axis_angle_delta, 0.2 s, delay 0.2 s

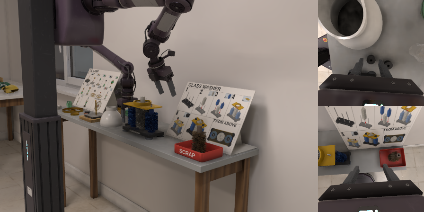R 366 -230 996, 43 0 -90, 1 -100 0, 71. L 470 226 780, 0 0 -100, 100 2 0, 45. Base. Camera -641 -1403 1221, 62 76 -18, 77 -63 1

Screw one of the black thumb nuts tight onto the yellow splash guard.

right position: 0.0 0.0 0.0
left position: 0.1 -0.1 -2.3
